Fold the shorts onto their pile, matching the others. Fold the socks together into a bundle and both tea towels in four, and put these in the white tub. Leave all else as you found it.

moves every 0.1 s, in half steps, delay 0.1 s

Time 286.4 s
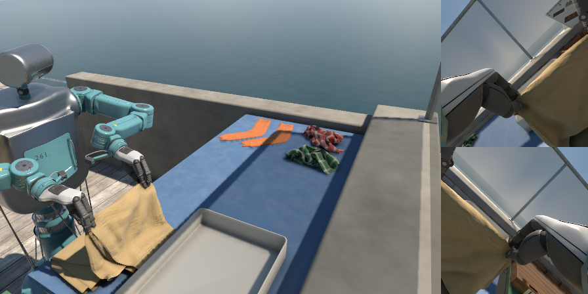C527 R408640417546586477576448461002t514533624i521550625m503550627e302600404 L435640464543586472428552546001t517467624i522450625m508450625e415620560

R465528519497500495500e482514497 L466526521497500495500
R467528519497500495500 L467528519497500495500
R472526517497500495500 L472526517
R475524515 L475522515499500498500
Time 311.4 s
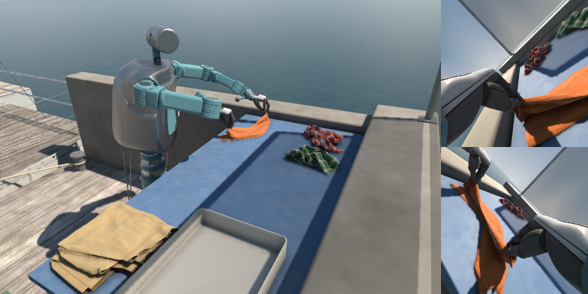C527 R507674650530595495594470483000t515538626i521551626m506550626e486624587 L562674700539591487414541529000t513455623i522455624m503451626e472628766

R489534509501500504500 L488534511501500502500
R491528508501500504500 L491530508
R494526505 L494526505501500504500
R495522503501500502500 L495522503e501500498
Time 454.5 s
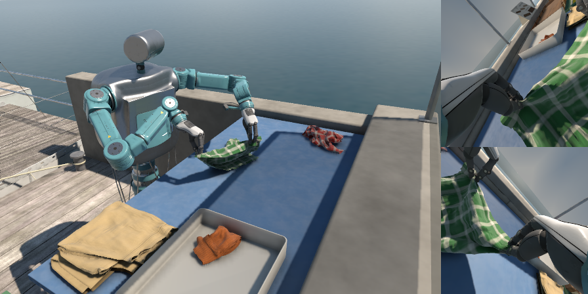C527 R475650538513597481578478441000t515540624i522551626m503547624e403638512 L530650561509598480471522593000t514463624i522451625m505451625e519617666

R525446495492514498500e537420494 L517448507493500496500
R521448494492510498500e528412490 L514448502493498496500
R519450491493506496500e517422491 L511450499493498496500
R520448489493502494500e510432495 L509450497491498495500
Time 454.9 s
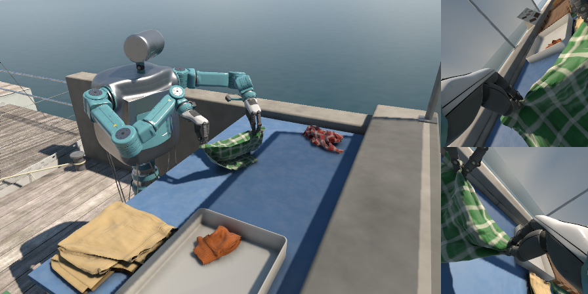C527 R480638537513596474571473434000t515540624i522551626m503547624e413619512 L534637563512596474471528591000t514463624i522451625m505451625e519613669

R518448489492500493500e504438495 L510450495491498495500
R516448488492500493500e501438496 L511448493491498495500
R517450486491500495500e502440501 L513450491489498495500
R517450486492500493500e496440499 L513450491489498495500
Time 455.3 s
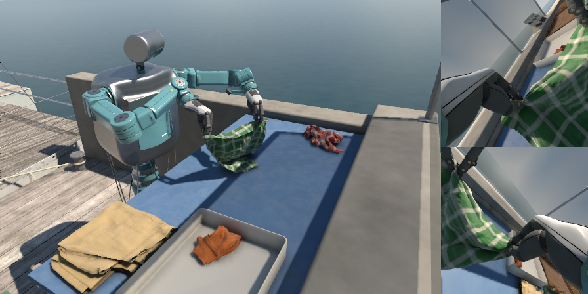C527 R484628534516594469569467436000t515540624i522551626m503547624e413609511 L536628562515594469471534589000t514463624i522451625m505451625e519610668

R517450486492500493500e496442501 L513450491491498495500
R515448484492500493500e493444502 L511450491491498495500
R516450482491502495500e496456505 L514450489490496497500
R513450483491500495500e498468506 L514450488490496497500
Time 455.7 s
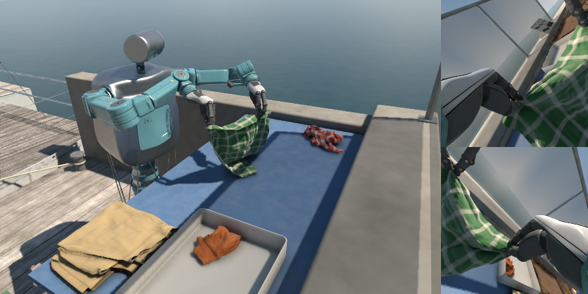C527 R488615530521590462567459438000t515540624i522551626m503547624e412595511 L540616559520590462471542586000t514463624i522451625m505451625e519607666

R513450483492500493500e497476503 L512450487489498495500t506464482
R515450479492500493500e495474503 L513450485489498495500
R515450479492500493500 L515450484491498495500
R515450479492500493500 L514450481491498495500
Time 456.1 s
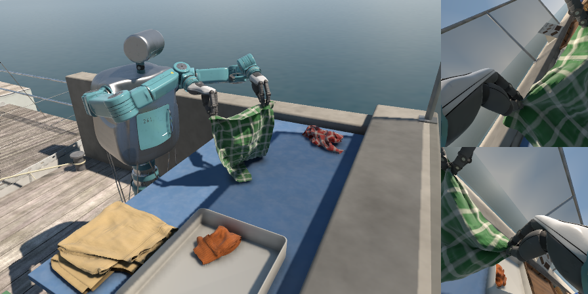C527 R491606527524587457565453440000t515540624i522551626m503547624e412590512 L542606557523587457470549582000t514463624i522451625m505451625e519604664

R513450477492500493500 L514450481489498495500
R511450476492500493500 L513450479489498495500
R512452474492502493500 L513450477491498495500
R512452472491502495500 L512452474491498495500
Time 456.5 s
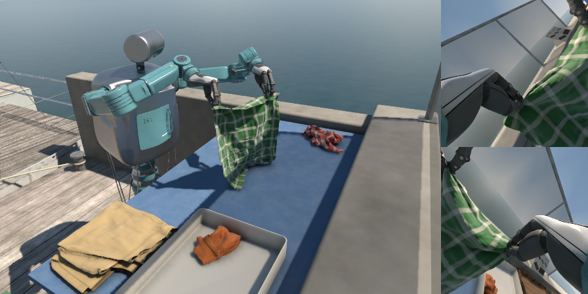C527 R494594521528583452562446443000t515540624i522551626m503547624e411585513 L546594552527583450471556578000t514463624i522451625m505451625e519601658

R512450472489500495500 L514450473489498495500
R511450472490500493500 L512452472489498495500
R509450469492500493500 L512450468491496495500
R510452467492500493500e491482502 L512452468491496495500
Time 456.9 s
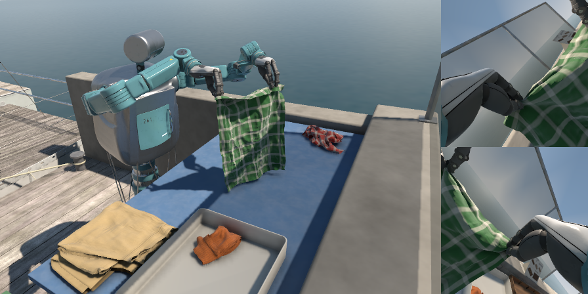C527 R497583515531578446560440447000t515540624i522551626m503547624e410582514 L549583546530578445472562573000t514463624i522451625m505451625e518597650

R507456469492500493500e491482502 L509456469491498495500
R506462475493500496500e496492501 L509462471491498495500e491480468
R505472476495500496500 L508470473493498496500e491480474
R506474481495500496500 L504472478
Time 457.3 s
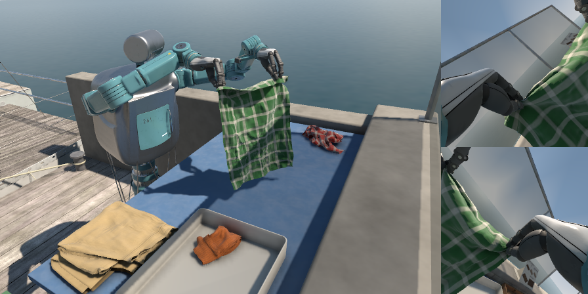C527 R499574509533574442557435450000t515540624i522551626m503547624e409580514 L551574539533574441473567569000t514463624i522451625m505451625e516592644

R502480486495500496500 L503482484496500499500
R501486490 L503486490496500499500
R502494494 L502494494
hold
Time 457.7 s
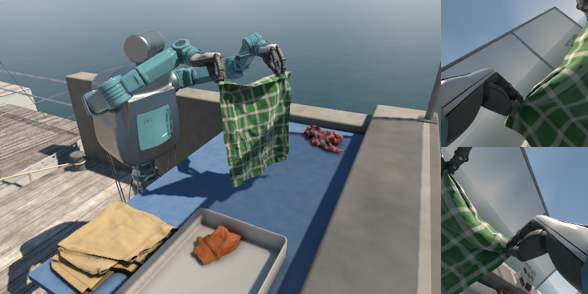C527 R499571506535572440556433452000t515540624i522551626m503547624e408579514 L552571536534572440473569567000t514463624i522451625m505451625e515591641

R500500500
hold
L500500500
hold
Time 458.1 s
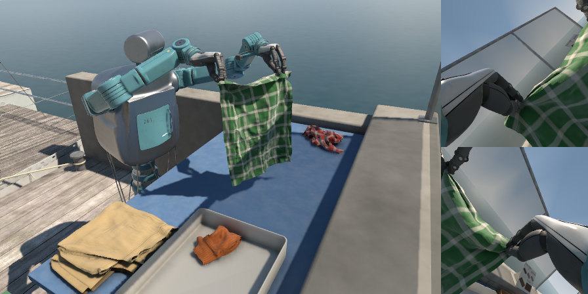C527 R500570505535572440556433452000t515540624i522551626m503547624e408579514 L552570536534572440473569567000t514463624i522451625m505451625e515591641

hold
hold
hold
hold
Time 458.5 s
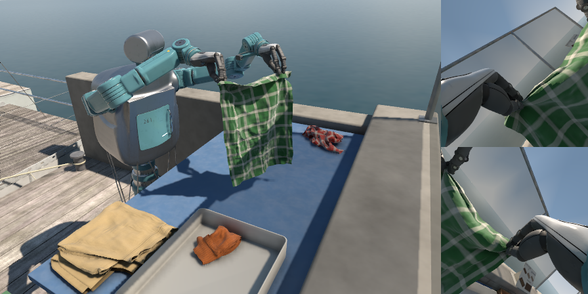C527 R500570505535572440556433452000t515540624i522551626m503547624e408579514 L552570536534572440473569567000t514463624i522451625m505451625e515591641

hold
hold
hold
hold
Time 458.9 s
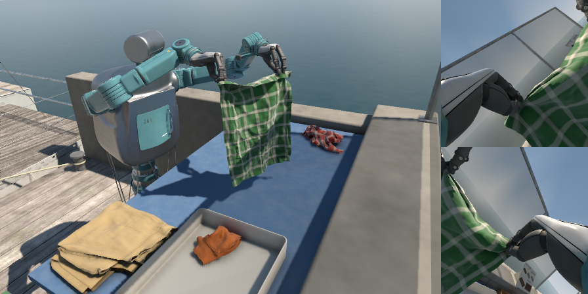C527 R500570505535572440556433452000t515540624i522551626m503547624e408579514 L552570536534572440473569567000t514463624i522451625m505451625e515591641

hold
hold
hold
hold
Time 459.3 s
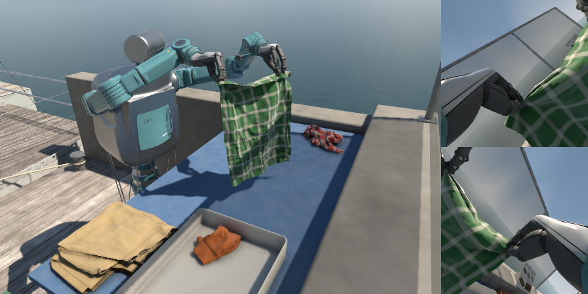C527 R500570505535572440556433452000t515540624i522551626m503547624e408579514 L552570536534572440473569567000t514463624i522451625m505451625e515591641

hold
hold
hold
hold
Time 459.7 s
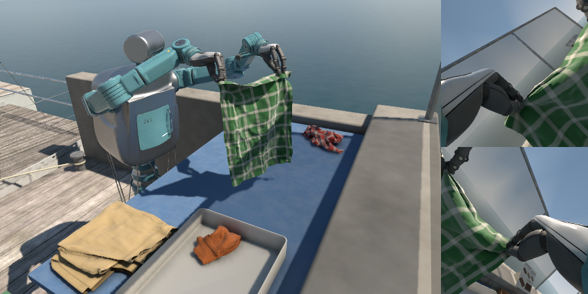C527 R500570505535572440556433452000t515540624i522551626m503547624e408579514 L552570536534572440473569567000t514463624i522451625m505451625e515591641

hold
hold
hold
hold
hold
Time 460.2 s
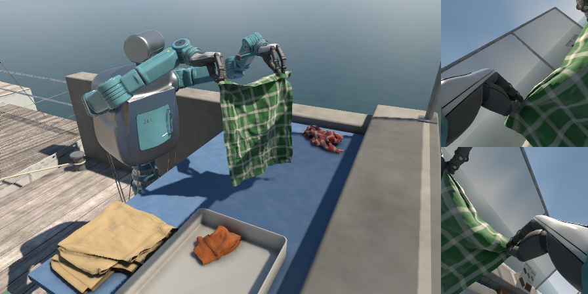C527 R500570505535572440556433452000t515540624i522551626m503547624e408579514 L552570536534572440473569567000t514463624i522451625m505451625e515591641

hold
hold
hold
hold
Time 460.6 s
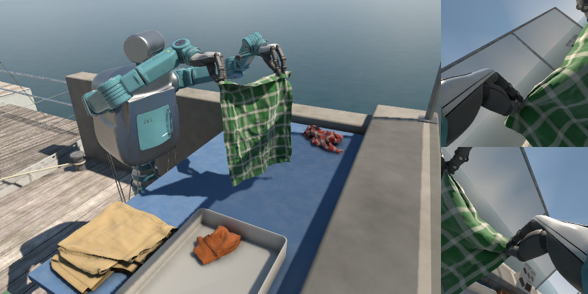C527 R500570505535572440556433452000t515540624i522551626m503547624e408579514 L552570536534572440473569567000t514463624i522451625m505451625e515591641

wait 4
R504500495 L504502495
R506502487 L508502488
R511506478 L513506479
R512510472 L514508475
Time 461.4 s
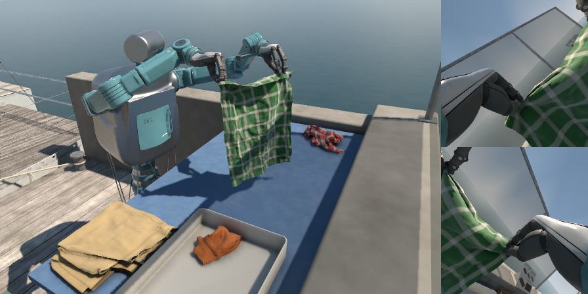C527 R500570504535572440556433452000t515540624i522551626m503547624e409579514 L553571535534572440473569567000t514463624i522451625m505451625e514591639

R514512469 L519512472502498501500
R514516469500500500500 L519516470
R513520470502500501500 L517520472
R511526476502500501500 L515526477500500500500
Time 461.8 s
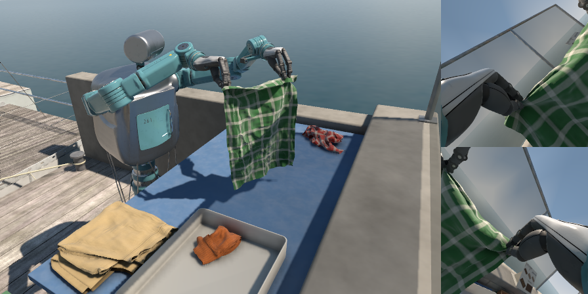C527 R503574497535572440556433451000t515540624i522551626m503547624e409582513 L557574528534573440472568568000t514463624i522451625m505451625e511590631

R507530485502500501500 L510530488502500501500
R501534496502500501500 L503534497
R496538507503500503500 L496538507504500501500
R492544514e496510493 L492544514503500503500
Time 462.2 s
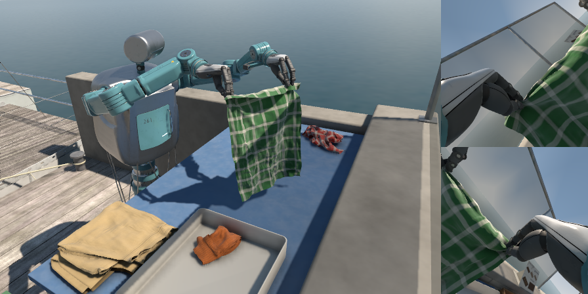C527 R505579495534573441557434450000t515540624i522551626m503547624e409585511 L558579526534573441472568568000t514463624i522451625m505451625e511593630

R490538518504500501500 L490538520503500503500
R487530521506500502500 L487530521503500503500
R486524527505500504500 L484524526505500504500
R482518532505500504500 L483518530506500502500
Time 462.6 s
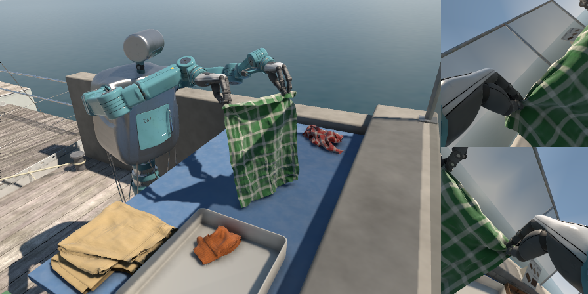C527 R502588499533576444558437448000t515540624i522551626m503547624e408588510 L556588530532576443471565570000t514463624i522451625m505451625e515598638

R478514537 L480514538506500502500
R478512539503500503500 L478512539505502504500
R478512539505500504500 L477510541505502504500
R477512541505500504500 L477512541
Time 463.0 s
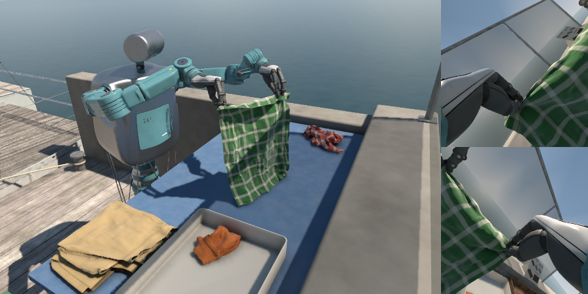C527 R498591506532578446559439447000t515540624i522551626m503547624e407589509 L552591537531578446470562572000t514463624i522451625m505451625e517600644

R477512541505500504500 L477514541503500503500e510502545
R480514540505500504500e503496503 L478516539505500504500
R481518536505500504500e501494502 L479516535507500504500
R481518534505502504500 L480518532507500504500
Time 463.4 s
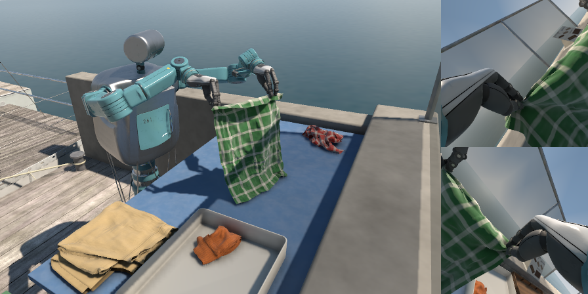C527 R493594514530581449560443445000t515540624i522551626m503547624e408589509 L547594546530580448469559574000t514463624i522451625m505451625e519601654

R482522532505502504500 L483524530505500504500
R483524530505500504500 L484526531505500504500
R483528530507500504500 L483526530507500504500
R483530528507500504500 L481526528508502502500
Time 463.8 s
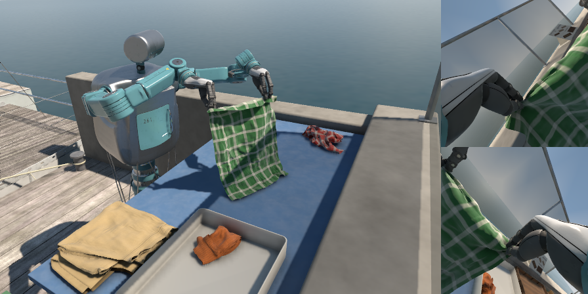C527 R489599522528583452562446442000t515540624i522551626m503547624e409590510 L542599553527583452467555577000t514463624i522451625m505451625e519603662

R485530529508500502500e503498503 L483530528505500504500
R485530529505500504500e499484504 L485534529505500504500
R483532528505500504500e497482503 L485532529507500504500
R484534526507500504500e497482503 L486532527507500504500
